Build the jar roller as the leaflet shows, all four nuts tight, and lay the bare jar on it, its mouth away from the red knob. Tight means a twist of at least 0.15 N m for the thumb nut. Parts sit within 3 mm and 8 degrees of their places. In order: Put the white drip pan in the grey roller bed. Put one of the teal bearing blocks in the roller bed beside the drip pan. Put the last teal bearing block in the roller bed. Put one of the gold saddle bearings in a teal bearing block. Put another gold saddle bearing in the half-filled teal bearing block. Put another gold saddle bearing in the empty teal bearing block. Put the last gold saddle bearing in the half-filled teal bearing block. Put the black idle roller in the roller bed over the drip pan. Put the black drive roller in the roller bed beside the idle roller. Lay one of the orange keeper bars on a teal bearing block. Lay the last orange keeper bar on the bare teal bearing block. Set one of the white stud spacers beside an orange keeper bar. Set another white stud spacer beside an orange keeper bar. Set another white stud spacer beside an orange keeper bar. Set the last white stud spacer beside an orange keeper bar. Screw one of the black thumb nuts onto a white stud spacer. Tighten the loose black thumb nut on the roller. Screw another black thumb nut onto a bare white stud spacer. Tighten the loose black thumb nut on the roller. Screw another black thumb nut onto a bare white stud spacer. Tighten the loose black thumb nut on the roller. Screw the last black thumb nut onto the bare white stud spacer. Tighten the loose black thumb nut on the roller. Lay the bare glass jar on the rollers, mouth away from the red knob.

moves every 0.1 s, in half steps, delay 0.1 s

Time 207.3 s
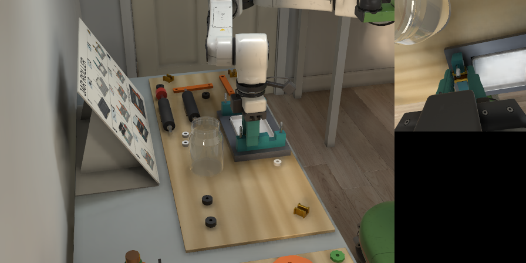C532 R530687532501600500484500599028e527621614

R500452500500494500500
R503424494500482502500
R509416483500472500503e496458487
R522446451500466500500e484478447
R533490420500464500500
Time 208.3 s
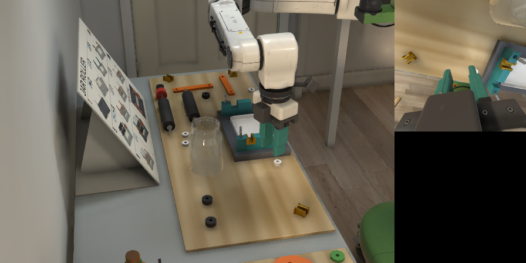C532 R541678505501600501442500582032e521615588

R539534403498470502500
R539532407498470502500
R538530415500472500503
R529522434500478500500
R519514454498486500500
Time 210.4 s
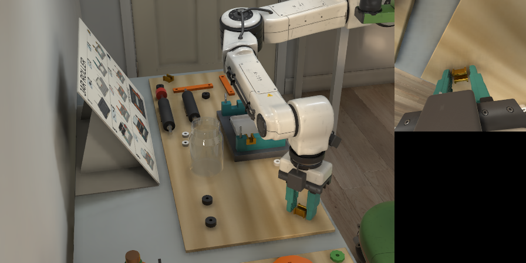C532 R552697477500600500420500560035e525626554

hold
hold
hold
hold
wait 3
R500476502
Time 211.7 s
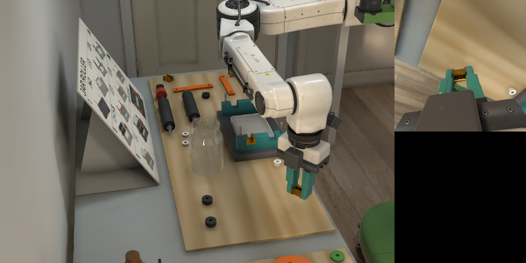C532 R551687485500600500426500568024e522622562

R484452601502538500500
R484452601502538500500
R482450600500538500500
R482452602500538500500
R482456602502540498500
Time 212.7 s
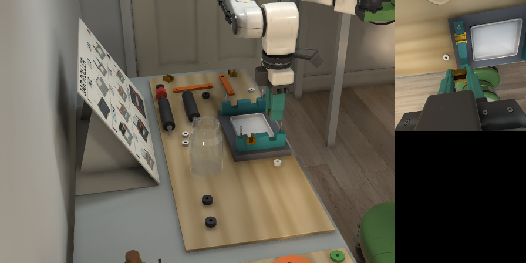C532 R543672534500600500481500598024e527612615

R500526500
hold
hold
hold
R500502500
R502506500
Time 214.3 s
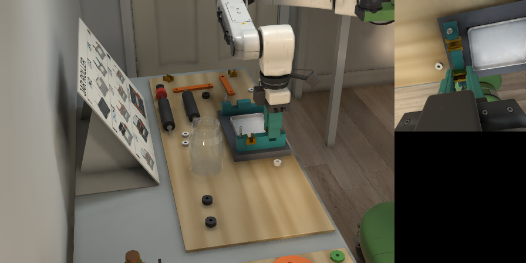C532 R543684535500600500482500598024e527619616

R500510500
R500512500
R500512498
hold
R502502500
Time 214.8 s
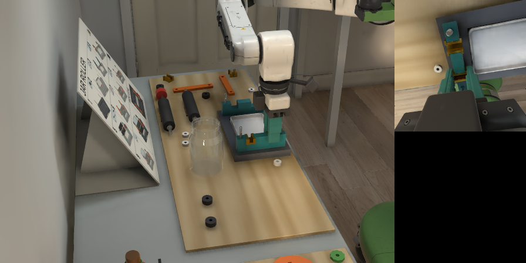C532 R543687535500600500482500598024e527620615

hold
hold
hold
R500500500500500500510
R500500500500500500505
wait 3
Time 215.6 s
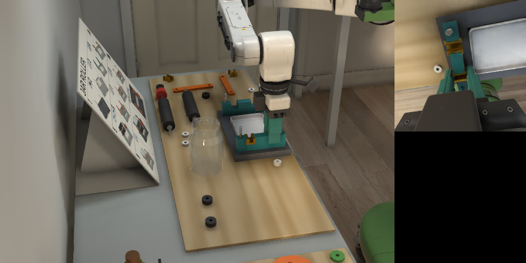C532 R543687535500600500482500598031e527621615

hold
hold
hold
R500474500500504500500
R500448500500510500500
R500418500500524500500
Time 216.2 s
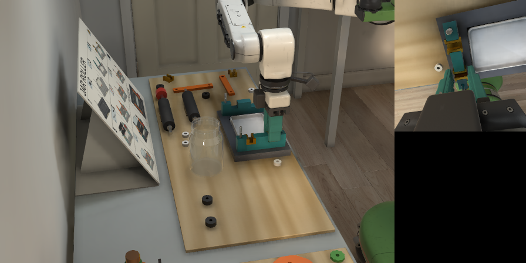C532 R543684535500600500484500599029e527620615

R500400500502538500500
R500390500502544500500
R500388500500548500500
R497386504500550500500
R492392513500554500500
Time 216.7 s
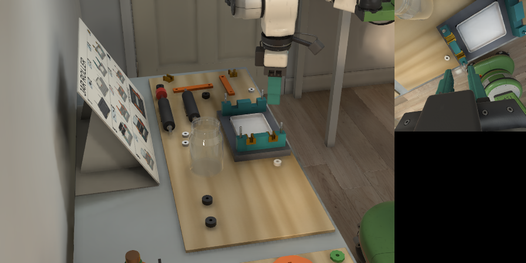C532 R543657535500600500520500598029e528604616

R476418537500560500500
R458452564500564498500
R445492582500560498500
R440520588500554500500
R439532590500548500500
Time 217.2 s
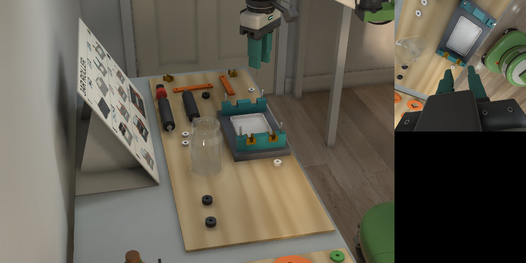C532 R534644549501600500566500575029e537593629

R439534590500548500500
R439536590502548500500
R439536590502546500503
R439536590500546500500
R439534590500548502500
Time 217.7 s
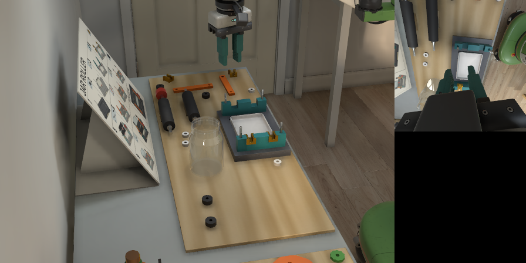C532 R518653572501600500592499540029e549599646

R440534588502548502500
R440534588502546500500
R437536589500546500500
R439536590500548502500
R440536588502548502500
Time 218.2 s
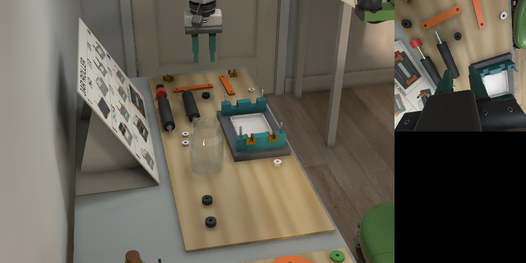C532 R502663596501600499600499498032e558605655

R440534588502546500500
R439534590500546500500
R439534590500546502503
R440536588502548502500
R440538584502546500500
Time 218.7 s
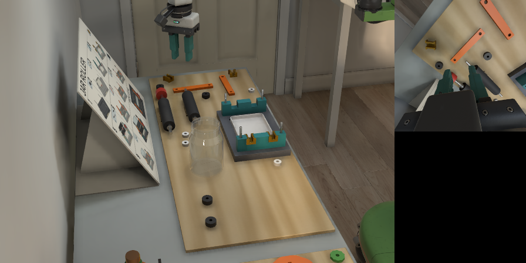C532 R486672619500600499590499457032e560610657

R448548573500540500500
R461560557500530502500
R477558531502516502500
R491548509
R498528500
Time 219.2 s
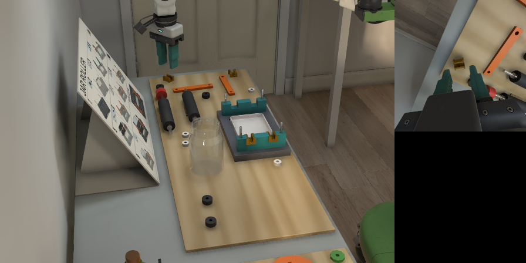C532 R476686634500600500575499434035e556618654

hold
hold
hold
R498516500
R496534499
R498544500500498500500
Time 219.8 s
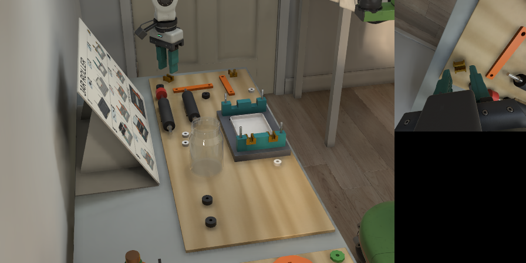C532 R476689634500600500575500434035e555620654

R500536500
R500522500
hold
hold
R500498500500500500480
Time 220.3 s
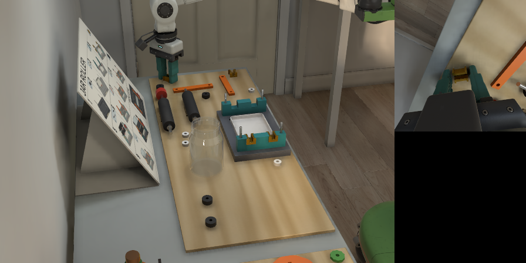C532 R475697634500600500576500435035e555625653

hold
hold
hold
hold
hold
hold
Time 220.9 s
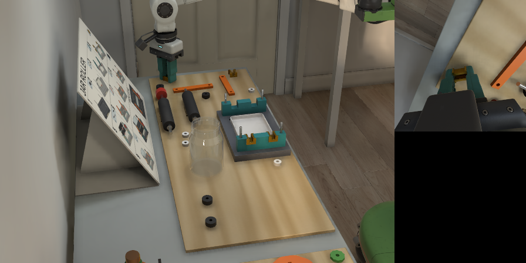C532 R475697634500600500576500435024e555625653

hold
R502476498
R507456493500496500500
R520456477500474500500
R533472459500448500500e520492515
R543480448500434500500e518492515
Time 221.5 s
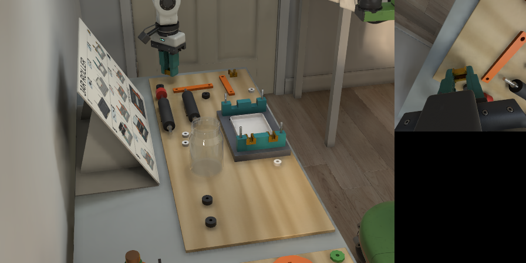C532 R478690631500600500583500445024e556621654

R545480444500432498500e518492513
R547482443500432498500e513488510
R546480440498432500500
R548484441498432498500
R545478442498432498500
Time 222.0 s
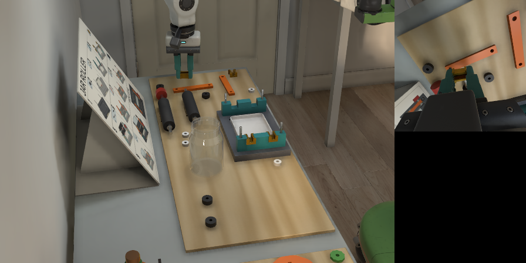C532 R490685616499600500600501504024e560618658

R547482445500432500500
R547480443500432500500
R547480443500432500500
R545482442500432498500
R545480442500432498500
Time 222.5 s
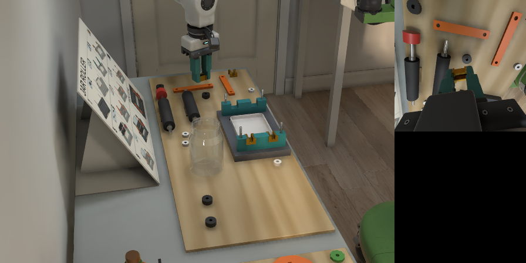C532 R502680601500600500579500561024e561615658

R546480440498432498500
R545480442498432500500
R545482442500432500500
R547482443500432500500
R545482444500434498500
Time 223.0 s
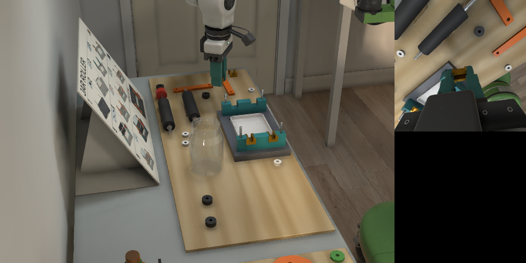C532 R514675585500600500528500596024e558612656

R540488450500436498500
R535500457500444500500
R525518471498464500500
R512530486
R503524494
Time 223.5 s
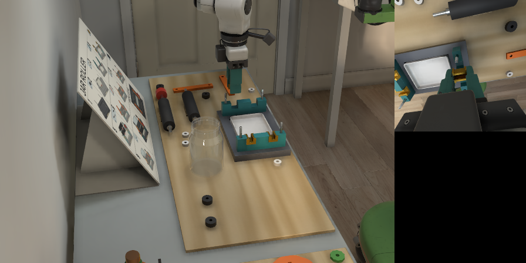C532 R522676575500600500483500599024e553611652

hold
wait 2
R500502500
R500506500
R502510500
R502510500
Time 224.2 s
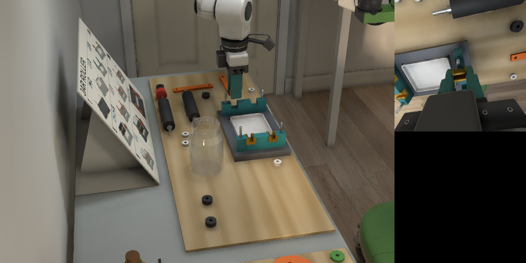C532 R523679574501600500483500599024e552614651

R500510502
R500512500
R500512500
R500510500
R500510500
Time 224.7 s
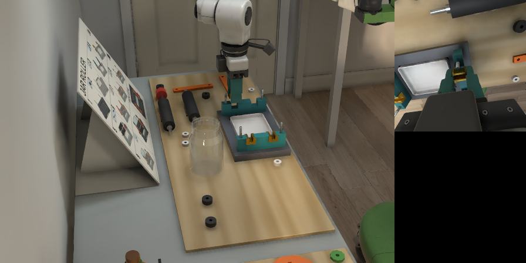C532 R523682575501600500483500599024e552615651

R502512500
R502512500
R500510502
R500510502
R500510502
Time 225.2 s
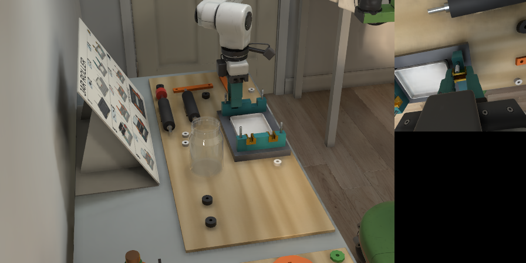C532 R523685575501600500483500599024e552617651

R500510500
R500506500
hold
R500500500
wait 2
R500500500500500502510
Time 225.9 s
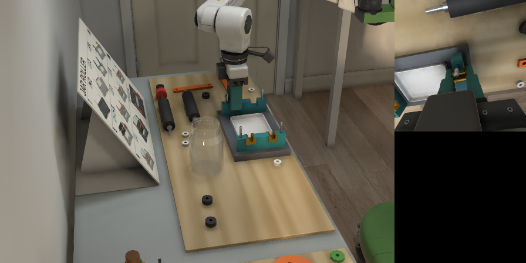C532 R523687575501600500483500599024e552618651

R500500500500500502505
hold
hold
hold
hold
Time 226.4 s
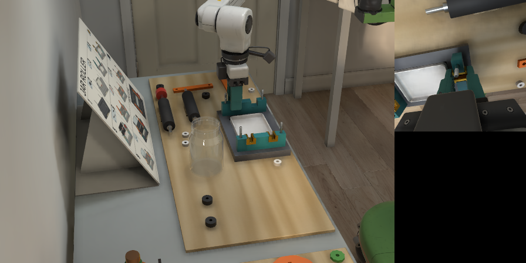C532 R523687575500600500483500599030e552618651

hold
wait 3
R500478500500504500500e498496502
R500458500500514500500
R500444500500534500500
R502442502500554498500
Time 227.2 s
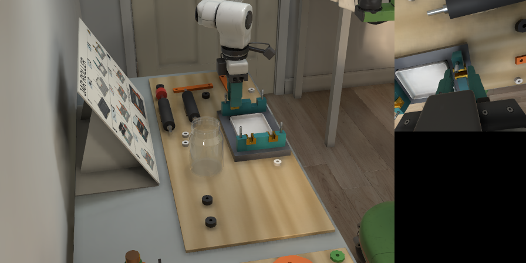C532 R523683575500600500488500599029e553617652

R501444506500566500500
R500454512502570500500
R500470524500570500500
R502486537500568500500
R502502549500568500500
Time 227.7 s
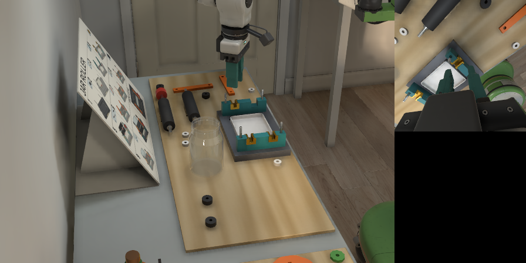C532 R523671578500600500543500590029e555609653

R502512555500570500500
R503518561500570500500
R503518561500568500503
R503518561500568500500
R503518561500570500500
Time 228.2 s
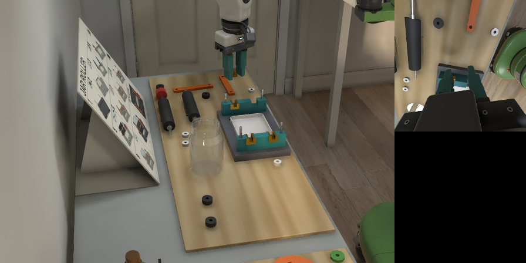C532 R523673592500600500588500548029e567609662

R503518561500570500500
R503516561500568500500e547514522
R503516561500568500500
R503518561500568500500
R503518561500570500500
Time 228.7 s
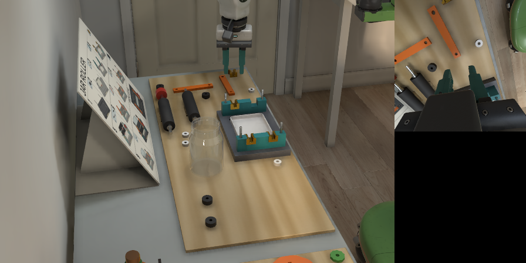C532 R524678608500600500599500487032e580612668

R503518561500570500500
R503518561500568500500
R501518561500568500500
R501516561500568500500
R503516561502568500503
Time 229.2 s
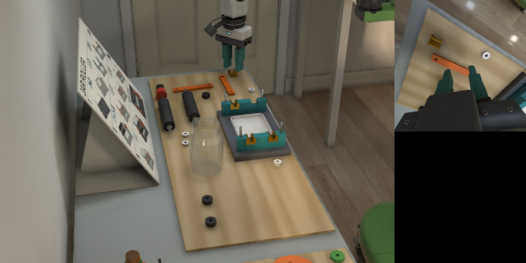C532 R525683624500600499573500431032e591614672

R503518559502566500500
R502516553500562500500
R501512543500548500500
R502508529500534500500e514512504
R501504516
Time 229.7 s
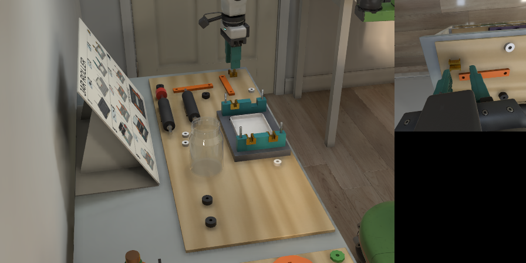C532 R525687638500600499525500403035e599616673

R501500504500506500500
R500498500
hold
hold
R498518500
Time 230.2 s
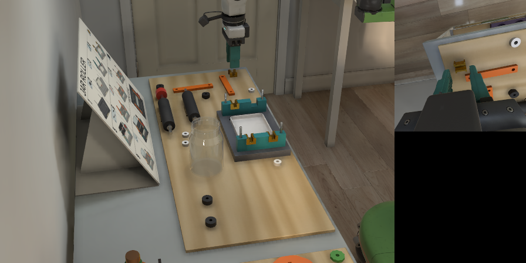C532 R525688640500600499517499401035e600617673

R498536500500498500500
R498544500
R500538500
R500522500
hold
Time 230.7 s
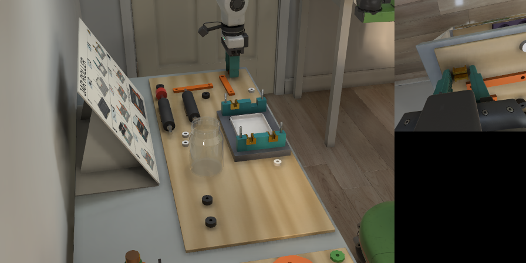C532 R525696640500600499518499402035e599622673

hold
R502500500500500500480
hold
hold
hold
hold
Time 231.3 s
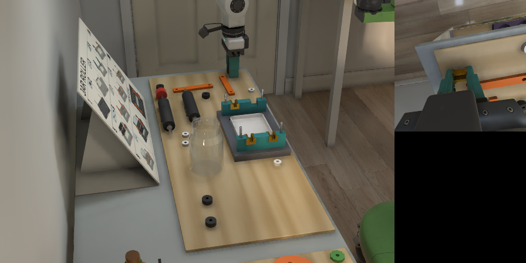C532 R525697640500600499518499402025e599622673

hold
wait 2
R500476498
R501456494500496500500
R503458480500474500500
R505474466500450500500
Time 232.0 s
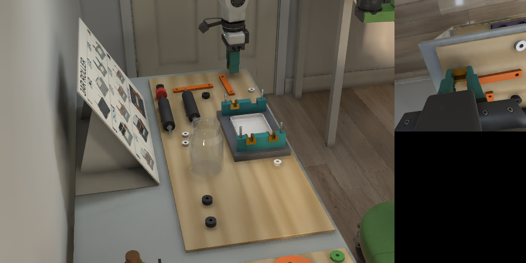C532 R525691639500600500521500402024e599620673

R507484457500436500500
R509486455500434500500
R509486453500434500500
R510484451500434500500
R508484451500432500500
